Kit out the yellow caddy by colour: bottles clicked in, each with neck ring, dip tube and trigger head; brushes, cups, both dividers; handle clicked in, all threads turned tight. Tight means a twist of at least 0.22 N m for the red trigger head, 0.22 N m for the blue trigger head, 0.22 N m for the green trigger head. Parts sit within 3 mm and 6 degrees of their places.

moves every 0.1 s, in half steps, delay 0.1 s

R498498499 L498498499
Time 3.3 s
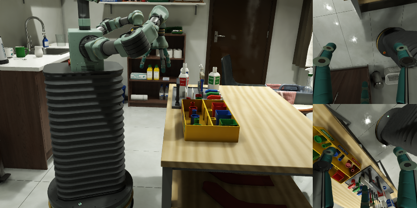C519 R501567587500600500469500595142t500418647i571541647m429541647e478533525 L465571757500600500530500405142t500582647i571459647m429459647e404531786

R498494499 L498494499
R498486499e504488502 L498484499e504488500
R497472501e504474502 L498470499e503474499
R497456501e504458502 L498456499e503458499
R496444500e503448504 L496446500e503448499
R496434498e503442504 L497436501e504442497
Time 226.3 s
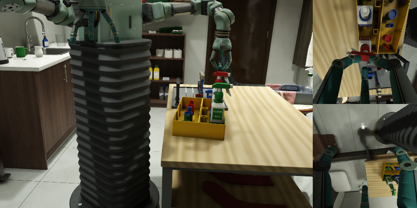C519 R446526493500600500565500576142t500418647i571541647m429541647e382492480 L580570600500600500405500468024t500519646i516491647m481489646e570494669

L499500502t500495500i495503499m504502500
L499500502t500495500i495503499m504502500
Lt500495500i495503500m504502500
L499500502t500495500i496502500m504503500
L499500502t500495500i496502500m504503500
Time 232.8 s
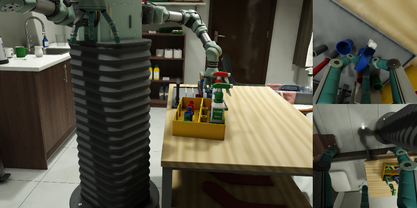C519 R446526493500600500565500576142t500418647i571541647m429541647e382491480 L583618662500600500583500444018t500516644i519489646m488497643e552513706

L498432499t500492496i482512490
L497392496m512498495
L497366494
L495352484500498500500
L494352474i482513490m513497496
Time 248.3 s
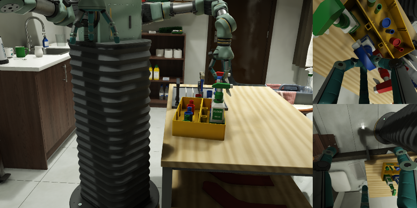C519 R446526493500600500565500576142t500418647i571541647m429541647e382492480 L576576570501600499409501540012t500522645i506492642m493492642e571493637

L496508500502568501500t500471482i499522493m503521492
L496508503500542500500t500469481i498522492m504522491
hold
hold
hold
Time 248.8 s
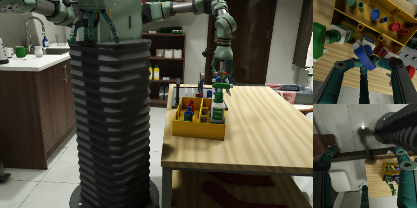C519 R446526493500600500565500576142t500418647i571541647m429541647e382492480 L575576569500600500431500572012t500522645i506492641m493492642e571492636

L497506505t500475486i496516494m506516493
Lt500491496i498505498m502505498
L498504504t500501500i501500500m499500500
L500502504t500502500i502499500m498499500
L500500504t500503500i503499500m497499500
L498494504t500503500i504498501m496498501
L498480504t500509501i517494504m485494504
L498466504i518494504m485494504
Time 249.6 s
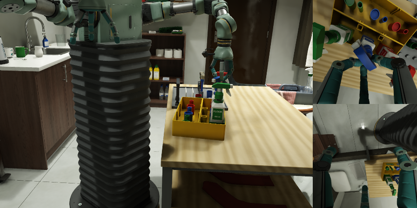C519 R446526492500600500565500576142t500418647i571541647m429541647e382492480 L575576570500600500431500573021t500527645i509489642m489490642e571492636

L498458504500496500500t500504501m487495503
L498462504500492500500t500500501i507498502
L498474504500480500500i504499501m496499501
L500486504500468500500t500499500
L501494507500442500500
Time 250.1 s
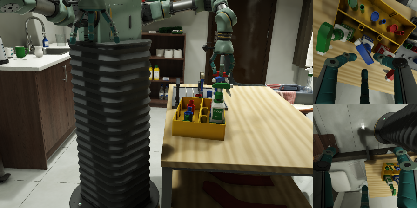C519 R446526493500600500565500576142t500418647i571541647m429541647e382492480 L575569570500600500426500568047t500532647i527484646m474484646e570488637

L502498508500420500500
L501498510500396500500
L500498512500380500500
L498498512500372500500
L498498512500368500500e502508508
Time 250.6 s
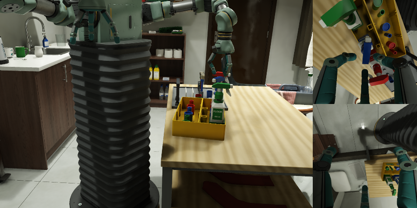C519 R446526493500600500565500576142t500418647i571541647m429541647e382492480 L576569571500600500400500506047t500532647i527484646m473484646e571489639

L495498513500368500500e503508504
L496498511500368500500
L494498511500368500500
L493498510498368499500
L491498509498368499500
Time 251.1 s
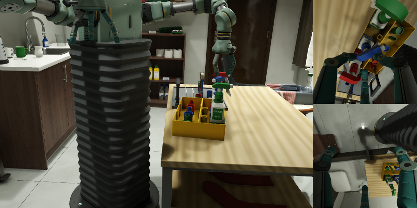C519 R446526493500600500565500576142t500418647i571541647m429541647e382492480 L575569573500600500440500420047t500532647i527484646m473484646e571491641

L491498509500368500500
L491498504500368500500
L491498504500366500500
L492498502500368500500
L492498502500368500500
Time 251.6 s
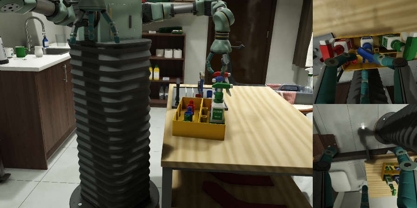C519 R446526493500600500565500576142t500418647i571541647m429541647e382492480 L573569574500600500533500406047t500532646i527484646m473484646e572495643

L494498499500368500500
L494498499500368500500
L496498498500368500500
L496498498500368500500
L498498499500366500500
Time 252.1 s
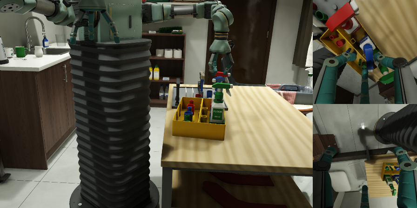C519 R446526493500600500565500576142t500418647i571541647m429541647e382492480 L572569573500600500597500475047t500532646i527484646m473484646e572499643

L498498499500368500500e500518491
L501498498498368499500
L501498498500370500500
L503498499500378500500
L502496501500390500500
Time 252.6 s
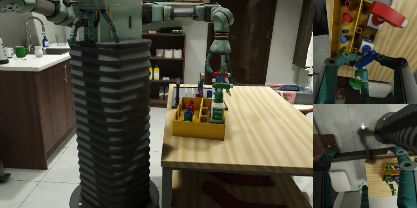C519 R446526493500600500565500576142t500418647i571541647m429541647e382492480 L572569572500600500574500567047t500532646i527484646m473484646e573504643

L504498502500412500500
L502498501498434499500
L501498503500462500500
L500498504500482500500
hold
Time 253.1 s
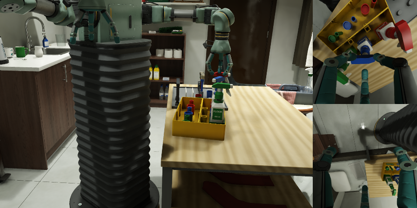C519 R446526493500600500565500576142t500418647i571541647m429541647e382492480 L573569572500600500529500596047t500532646i527484646m473484646e573507643

L499498502
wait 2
L501506503500496500500
L501514503500494500500
L501526503
L499530502t500496500i497502500m503502500
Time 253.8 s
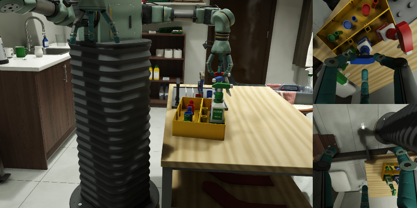C519 R446526493500600500565500576142t500418647i571541647m429541647e382492480 L573571572500600500526500597047t500532646i527484646m473484646e573508643

L498526504t500488500i490506500m510506500
L499516502
L498508504t500492497i490506496m510506496
L498506504t500483491i478513487m523513487
L496506503t500474485i468518477m533519476
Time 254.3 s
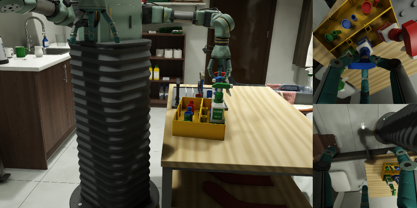C519 R446526493500600500565500576142t500418647i571541647m429541647e382492480 L573575572500600500525500597027t500521646i519490646m481489646e573511642

L496504503500502500500t500474484i470516477m535520473
L498504504500516500500t500477486i475508482m536522472
L498506504500536500500t500480488i479500489m534524472
L498504504500564500500i479498489m532526472
L498504504502586501500i478497489m530527473
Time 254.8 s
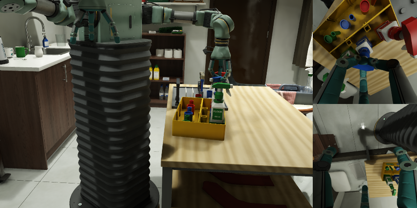C519 R446526493500600500565500576142t500418647i571541647m429541647e382492480 L574576572501600500532500595012t500512642i508505638m485486644e573511643

L500504504502608501500m530528473
L501504503502624501500i477496489m530528474
L503504504502632501500
L503506504502636501500i477494488m530528473
L502506501502636501500
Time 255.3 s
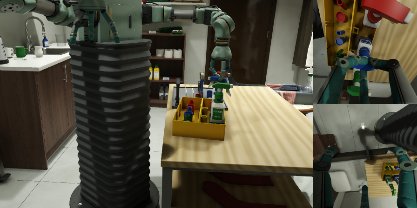C519 R446526493500600500565500576142t500418647i571541647m429541647e382492480 L575576572501600499589500545012t500513642i508505638m484487644e573507643

L502506501503636499500i477493489m530529473
L501506498503636499500
L501506498503636499500i477491489m530530472
L499506497503636499500
L499506497501636498500i477490490m530530472
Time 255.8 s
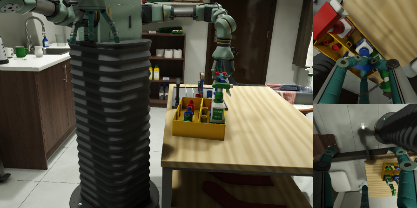C519 R446526493500600500565500576142t500418647i571541647m429541647e382492480 L576577571500600499586500449012t500513642i508504638m484488645e572503641

L497506496501636498500
L496506498501636498500i477489490m530531471
L495506497501636498500e496480477
L494506499501636498500i477487491
L491506500500626500500
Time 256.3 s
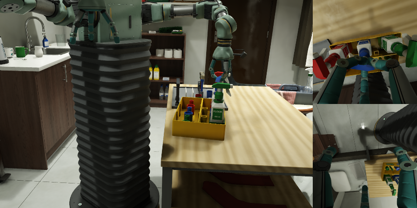C519 R446526493500600500565500576142t500418647i571541647m429541647e382492480 L576577570500600500504500400012t500513642i507504639m482489645e572499638

L492506502500614500500
L492506502500594500500
L493506505500578500500t500482488i478486491m532530470
L493506505500562500500
L494506506500550500500
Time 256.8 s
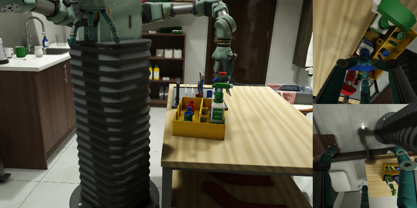C519 R446526492500600500565500576142t500418647i571541647m429541647e382492480 L575577569500600500431500427012t500512642i507502639m480490645e571495636

L493506508500544500500t500481488i480506484m538520473
L493506508500540500500
L493506508500540500500
L496506507500540500500
L496506507499542502500
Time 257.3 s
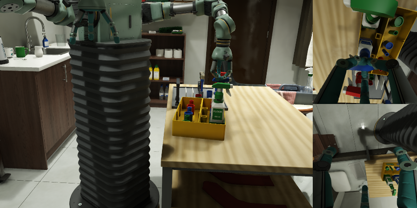C519 R446526493500600500565500576142t500418647i571541647m429541647e382492480 L574577569500600500411501454012t500512642i507503638m481488645e571494635

L496506507499542502500
L496506507499542502500
L498506508500542500500
L497506510498542499500
L497506510497542501500
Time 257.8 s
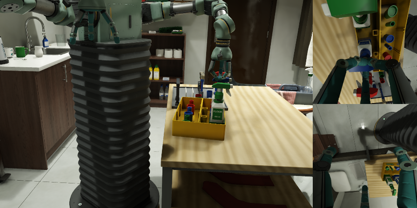C519 R446526492500600500565500576142t500418647i571541647m429541647e382492480 L574577568500600501402500482012t500512642i506502638m478491645e571493635

L496506511499542502500
L498506512499542502500
L497506514499542502500
L497506514499540502500
L498506517502530501500
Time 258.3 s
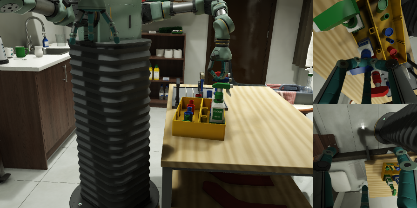C519 R446526492500600500565500576142t500418647i571541647m429541647e382492480 L573577568501600500401501511012t500511642i504501638m474495645e571493635

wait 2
L500506516
hold
Li484508487m544515473
Lt500490494i492503494m537511481
L500504516t500506501i508494504m519502494
Lt500517504i521486508m504493500
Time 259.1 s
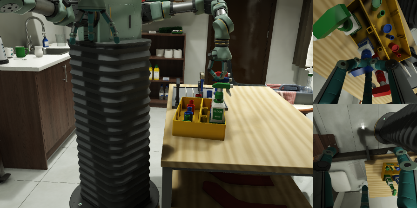C519 R446526492500600500565500576142t500418647i571541647m429541647e382491480 L573577568501600500403501522012t500511642i503500638m472496645e571492635

L498502517t500519505i521486508m502491501
L496500516t500521505m503490501
L494494515499502502500t500521505i507496502m505491501
L497480510t500516504m507492500
L499468506t500503503i497502501m505493500
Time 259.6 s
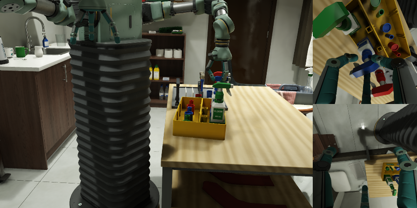C519 R446526493500600500565500576142t500418647i571541647m429541647e382491480 L573577569500600500403500523043t500528645i524486646m469489647e571492636

L499458506t500497500m504497499
L503458506t500497499i495503500m502501499
L503470506i495503500
L505484507i495503500
L505494507i495503500
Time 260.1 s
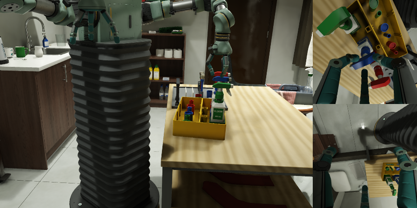C519 R446526493500600500565500576142t500418647i571541647m429541647e382492480 L573570570500600500403500523040t500530647i520488647m473484647e570488637

Li495503500
L502500505i495503500
L500502504i495503500
Li494503499
L498502504i494503499
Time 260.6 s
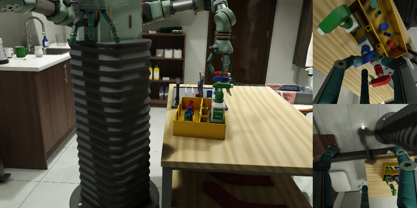C519 R446526493500600500565500576142t500418647i571541647m429541647e382492480 L574570571500600500403500523035t500531647i513492647m473484647e570488638

Li495503500
L498502504i496503500
L499504502i496503500
L499510502t500494498i494503496m507504498
L501518503t500496500i498501500m503502500
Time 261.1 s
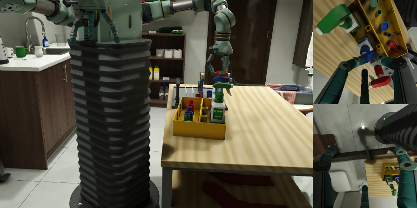C519 R446526493500600500565500576142t500418647i571541647m429541647e382492480 L574571571500600500403500523030t500531647i506497647m473484647e571489638

L500526504t500495500m503502500
L498530504t500497501m502502501
L499536506t500495500m503502500
L498534508t500495500m500499500
Lt500495500m500499500
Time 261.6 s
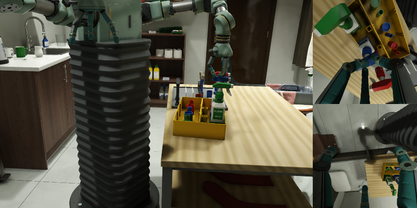C519 R446526493500600500565500576142t500418647i571541647m429541647e382492480 L574573570501600499403501523020t500525647i498502642m477487647e571490637

Lt500495500
Lt500494500
hold
L502532513t500493499
L503536515t500493499
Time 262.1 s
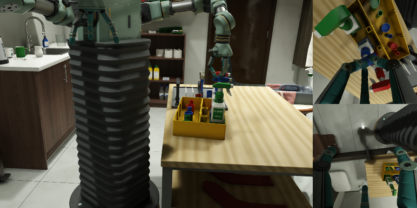C519 R446526493500600500565500576142t500418647i571541647m429541647e382492480 L574573570500600499403500524018t500520648i497499642m476486647e571491637

L505540521t500493499
Lt500492499i508498505
hold
Lt500492499
Lt500492499
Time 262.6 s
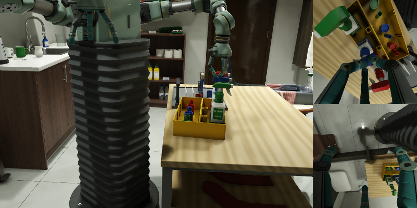C519 R445526492500600500565500576142t500418647i571541647m429541647e382491480 L573573570499600498403500524017t500518648i497497642m476486647e571491638

Lt500492499i509500505
L508540518t500491498
L508530518t500491498
L510518519t500491498
L511506517t500490498
L508494515t500490498
L505484512t500489498
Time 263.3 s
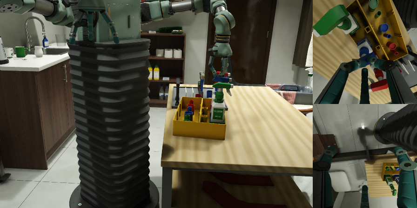C519 R446526492500600500565500576142t500418647i571541647m429541647e383491480 L573572571499600499403499523015t500515649i501497644m476486647e571491638

L502472508t500491496i498502499m505503498
L500462504t500488494i489506494m512508496
L496458503t500485491i484511489m518511492
L496470503t500497500i501502501m499500502
Lt500498500m498499504
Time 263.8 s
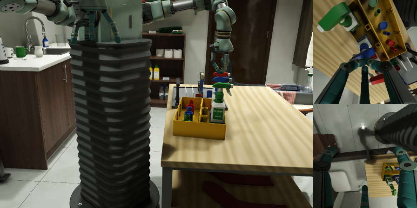C519 R447526493500600500565500576142t500418647i571541647m429541647e382492480 L575567572500600500403500523001t500506647i501495645m487493643e570487640

Lm498498504
Lm503501501
Lm505502500
Lm505503500
Lm505503500
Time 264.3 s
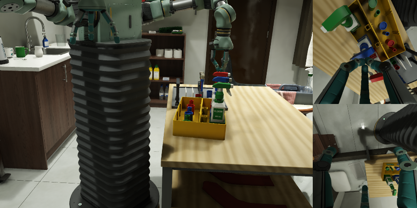C519 R446526493500600500565500576142t500418647i571541647m429541647e382492480 L574566572500600500403500523003t500507648i503495647m487492647e570486640

Lm505503500
L497498505m505503499
Lm506504499
L498498504t500495498i497504498m504502498
Lt500493497i495505497m506503497
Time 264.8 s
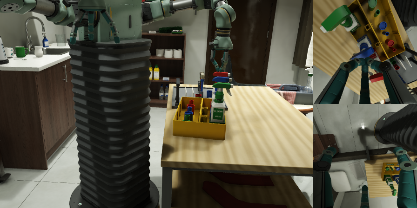C519 R446526493500600500565500576142t500418647i571541647m429541647e382492480 L574566572500600500403500523000t500507648i504495647m491495648e570486640

hold
Lt500494497
Lt500495497i496504497
hold
B493498508
Lm505503497 B480493524
B464487542
Lt500495497 B456484552
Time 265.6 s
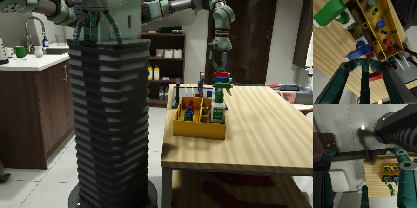C519 R449526494499600501562500579142t500418647i571541647m429541647e382492480 L573567579499600500402499519000t500507648i504496647m492496647e566486645

Li496503497 B455485551
B464488540
B479493523
hold
hold
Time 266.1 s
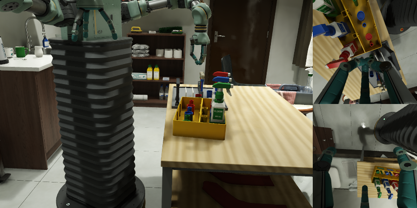C519 R442525505501600500551500586142t500418647i571541647m429541647e384492480 L554564606501600499400502506000t500507647i504495647m492496647e541486670

Lt500496497
hold
hold
Lm504502497
hold
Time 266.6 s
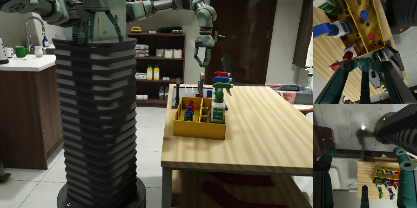C519 R446526503500600500551500586142t500418647i571541647m429541647e384492479 L558566604500600500400500506000t500508647i504496646m492496647e542486670

hold
Li497502498
hold
hold
L502502530500496500500t500496498
